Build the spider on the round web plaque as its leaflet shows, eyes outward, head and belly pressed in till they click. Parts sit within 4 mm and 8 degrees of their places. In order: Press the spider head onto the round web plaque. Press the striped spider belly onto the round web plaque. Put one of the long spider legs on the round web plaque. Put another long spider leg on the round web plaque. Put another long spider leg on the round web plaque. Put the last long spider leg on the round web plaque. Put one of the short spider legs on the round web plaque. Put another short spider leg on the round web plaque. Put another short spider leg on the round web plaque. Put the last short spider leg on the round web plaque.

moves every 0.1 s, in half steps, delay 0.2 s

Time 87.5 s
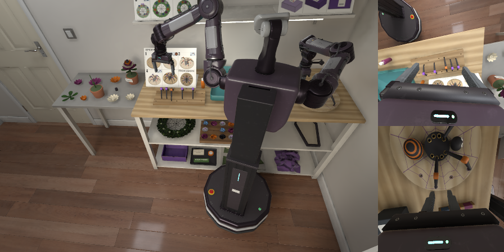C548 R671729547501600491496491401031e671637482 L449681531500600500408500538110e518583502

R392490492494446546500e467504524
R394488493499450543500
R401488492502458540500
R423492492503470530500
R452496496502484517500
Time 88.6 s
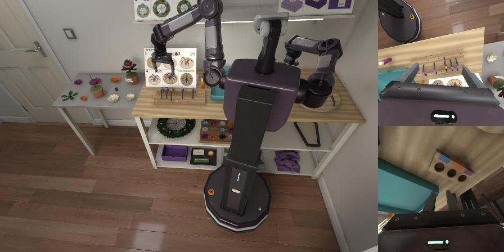C548 R635726546464591477553500415026e663638488 L449681531500600500408500538110e519583502

B495510522
B490518537
B487525550
B484529560
B482532567
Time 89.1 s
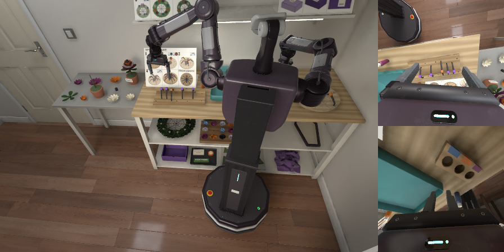C548 R620726551465590475559500420026e649637497 L436681520499600500405500531110e503583496

B481533569
B482533568
B483531564
B485527556
B488521545
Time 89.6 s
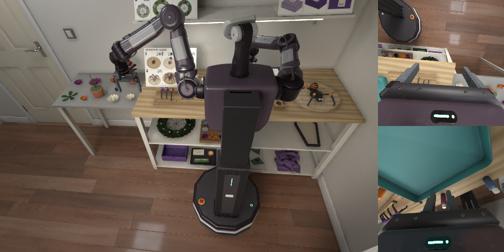C548 R566726556474591467578500438026e608638512 L395682480500600500400500505110e469583474

B492514531
B496507516
B501504508
B506506515
B512512530
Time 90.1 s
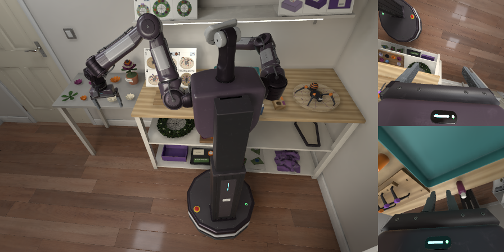C548 R541726554478591464585500448026e591638516 L381681456500600500400500493110e457583462

B517519546
B520525557
B522528565
B523529569
B524529569
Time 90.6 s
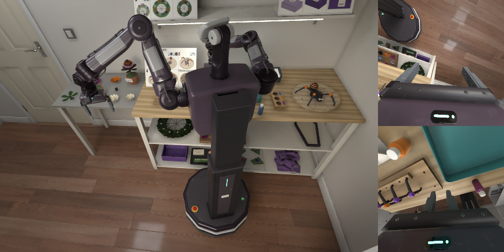C548 R509726561484590461592500462026e561638533 L367681441500600500403500477110e438583456

B522527564
B520524557
B516519547
B511514533
B506507518
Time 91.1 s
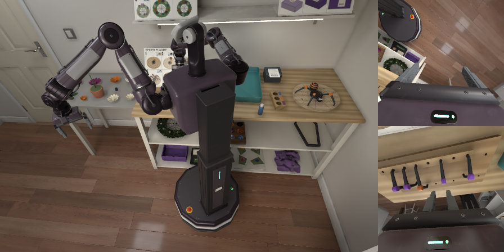C548 R459726562494591458599499485026e519637546 L350682410501600500411500454110e417583443

hold
hold
hold
hold
hold
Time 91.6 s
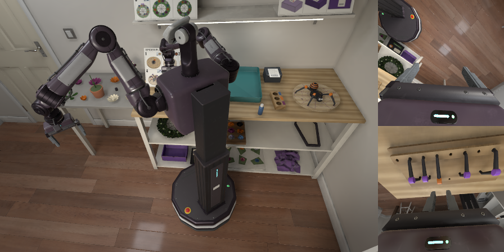C548 R451726561496591458599500490026e514637547 L350681403500600500413500450110e415583441

hold
hold
hold
hold
hold
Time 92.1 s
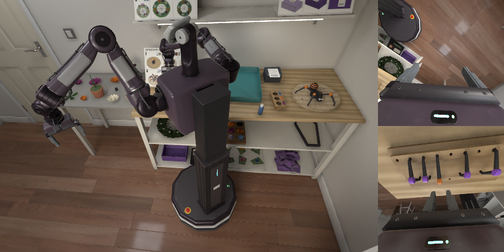C548 R450726560496591458599500490026e513638547 L349682403500600500413500450110e415583441

hold
hold
hold
hold
R503514497
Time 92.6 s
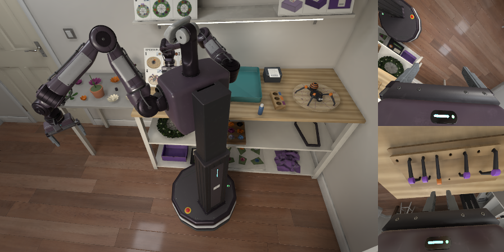C548 R450726560496591458599500490026e513638547 L349681403500600500413500450110e414583441

R499532496
R497548495
R497556495502498501500
R499552496
R503536497
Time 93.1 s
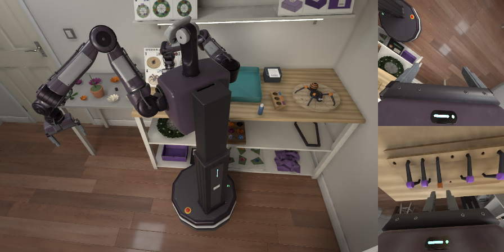C548 R450734560496591458600500490026e511644547 L349681403500600500413500450110e414583441

R505518497
hold
R502498499
R502498499500500500474
R502498499
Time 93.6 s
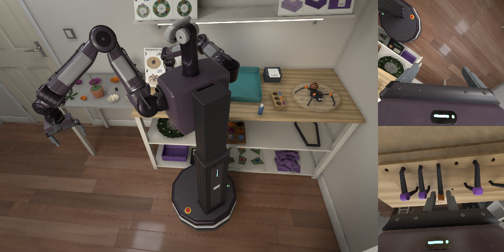C548 R449741559496591458600500491026e510647547 L349681403500600500413500450110e414583441

hold
hold
hold
hold
hold
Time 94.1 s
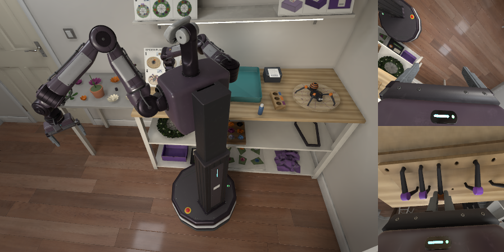C548 R449741559496591458600500491013e510647547 L349681403500600500413500450110e414583441

hold
R502484499
R502466499
R504442499
R505424497
R505408497
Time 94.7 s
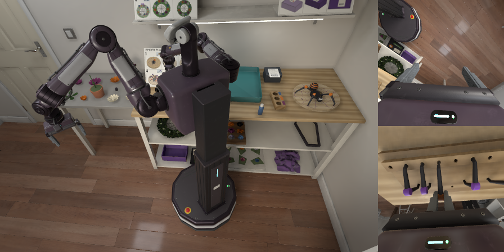C548 R449734560496591458600500491013e511642547 L349681403500600500413500450110e414583441

R503404497e503440488
R503424497e496446484
R505454497498500499500e493468488
R505480497
hold
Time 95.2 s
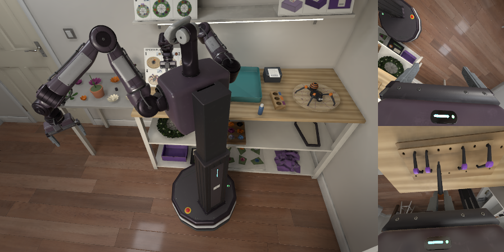C548 R449713559496591458600500491013e514629545 L349681403500600500413500450110e414583441

hold
R502498499
R502498499 B500500499
B498496490
B494489474
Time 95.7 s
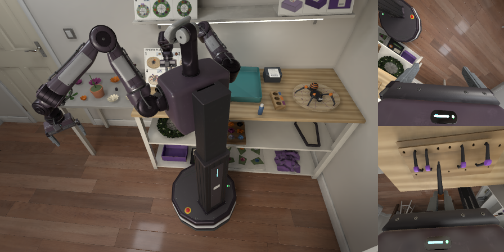C548 R449713559496591458600500491013e513628545 L349681403500600500413500450110e414583441

B489481458
B486476445
B485473438
B485473438
B486476445
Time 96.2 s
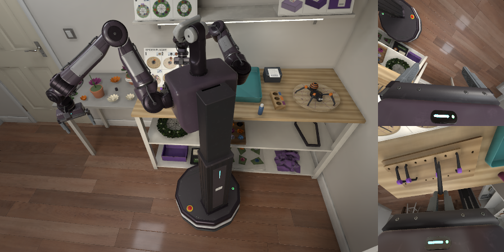C548 R483713566489591459597500474013e544628541 L358681429500600500406500465110e429583455

B489481456
B493488472
B497495487
B499494488
B498487473
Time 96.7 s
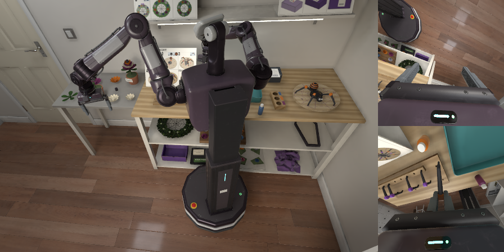C548 R513712567483591461592500461013e568628533 L369681449500600500402500479110e442583465

B496478456
B494471444
B493467438
B493468439
B494472447
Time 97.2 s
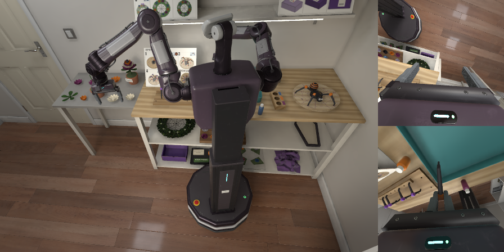C548 R548713567477590464584500446013e598628524 L387681475500600500400500496110e463583477

B496480460
B498489477
hold
hold
hold
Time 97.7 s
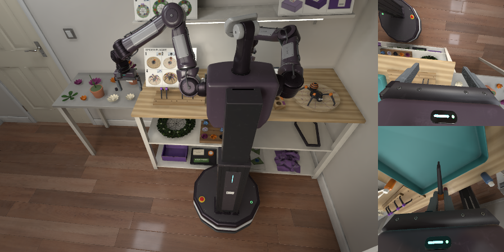C548 R574713562472591468576500435013e618628513 L403681491500600500400500509110e477583485

hold
hold
hold
hold
hold
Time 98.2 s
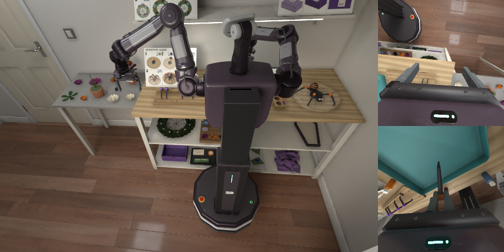C548 R574713562473591468576500435013e618628514 L402681491500600500400500509110e477583485

hold
hold
R518500494499506498500
R537502491498516491500
R567504489496532482500e532492490
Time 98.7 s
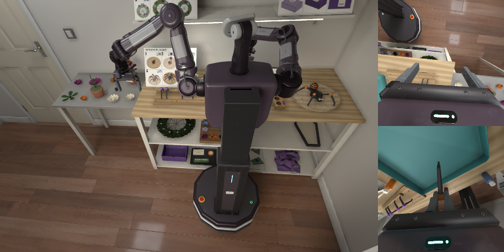C548 R575713562473591468575499434013e618628513 L402682491500600500400500509110e477583485

R594506488492546475500e544490483
R614508484492562469500e551490478
R621510482493572465500e552488474
R618510484493576463500
R614510484495578464500
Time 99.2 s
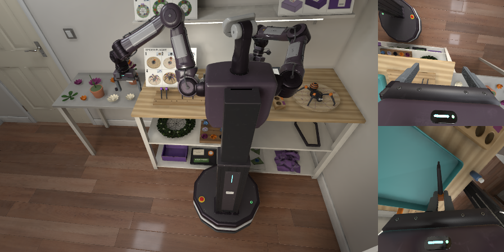C548 R600715559482595473532480408013e633625507 L402681491500600500400500509110e477583485

R611510486497578464500e542504476
R607510485501578465500e535496476
R603508486505580466500e536498474
R601506487506580469500
R601506487508580471500
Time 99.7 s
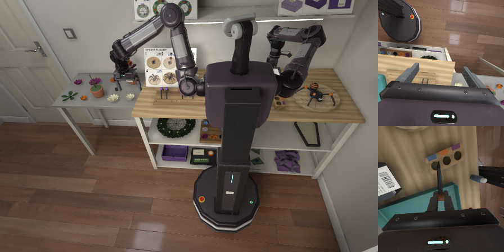C548 R630718556496598481453481413013e646625499 L402681491500600500400500509110e477583485

R601508487510580471500
R599508487513582473500
R598506489515582473500e527510474
R599506487517580475500e525512476
R599506487521580476500e526512474
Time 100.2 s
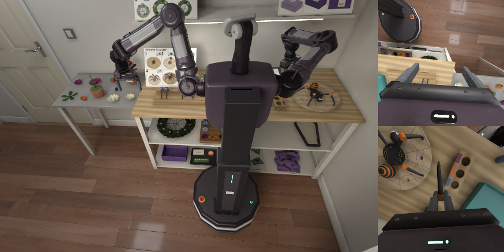C548 R658720553511599489404507472013e656629490 L402681491500600500400500509110e477583485

R601506487523580477500e526518472
R602506490526580478500e526522472
R605506486528580480500e526528474
R607506485529578483500e521522475
R613506486533578484500
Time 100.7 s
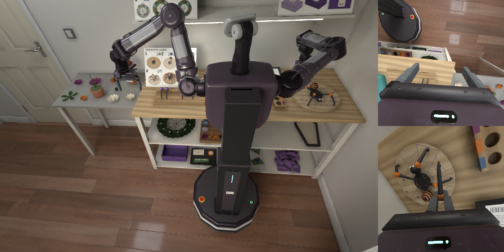C548 R687722550526597497417524550013e664634482 L402681491500600500400500509110e477583485

R618506485535578484500
R622508485535572484500e517544482
R622512485535566486500e513548489
R610524483527548493500e503542503
R588532488516528494500e493538519
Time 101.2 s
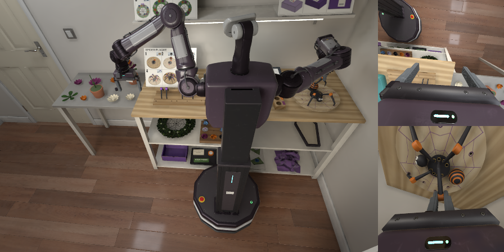C548 R720725546539592504474507596013e669643476 L402681491500600500400500509110e477583485

R547534494507512496500
R513530499
R496516501
hold
R497498497
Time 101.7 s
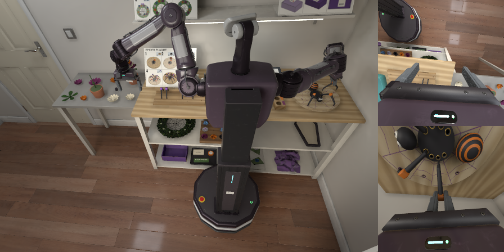C548 R732733545542591505487500599013e668650479 L402681491500600500400500509110e477583485

hold
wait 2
R496496499
R494496498
R494496498
hold
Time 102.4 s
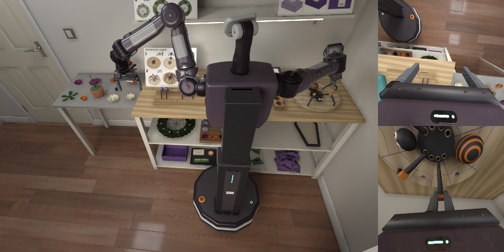C548 R732733545542591505487500599013e668650479 L402681491500600500400500509110e477583485

hold
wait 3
R497506497
R497514497
R499516498
R499516498
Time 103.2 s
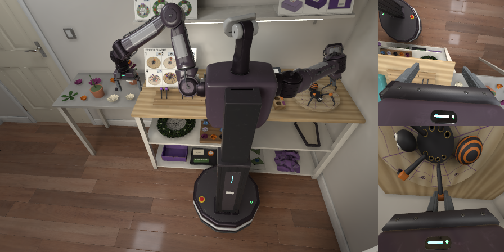C548 R731735545542591505487500599013e668651479 L402681491500600500400500509110e477583485

R499516498
R499514498
R496516499
R496514499
R496506499
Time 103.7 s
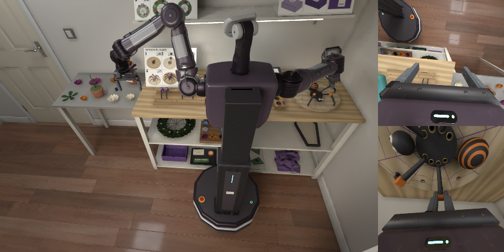C548 R732740545542591505487500599013e668653480 L402681491500600500400500509110e477583485

hold
hold
R496500499499500502518
hold
hold
hold
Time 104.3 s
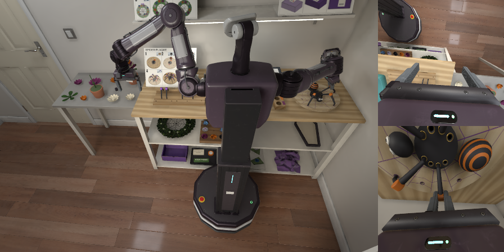C548 R732741545542591505487501599013e667654481 L402681491500600500400500509110e477583485

hold
hold
hold
hold
hold
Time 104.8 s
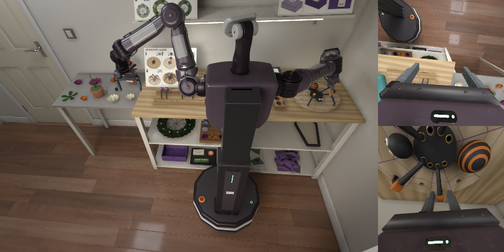C548 R731741545541591505487500599031e667654481 L402681491500600500400500509110e477583485

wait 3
R499496496
hold
hold
R499498498
hold
R499496498
R499484498
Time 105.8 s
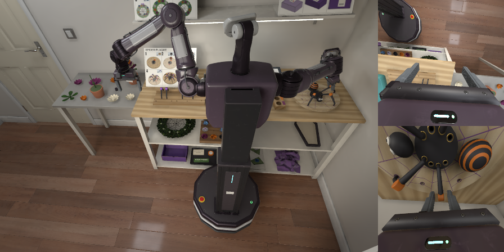C548 R732741545541591505487500599031e667654481 L402681491500600500400500509110e477583485

R497470497
R497456497
R492448500500498500500
R458460512498494501500
R419478524497488503495
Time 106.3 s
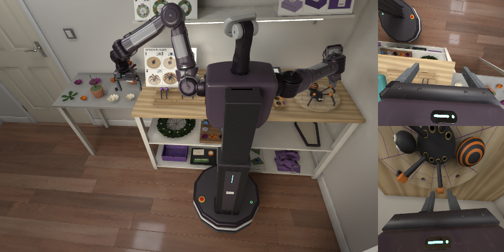C548 R731733545541591505486500599031e669650478 L402681491500600500400500509110e477583485

R393488536494478507500
R382492539491470510500
R376496540491464512500
R376496538491460512500
R376496540493458513500
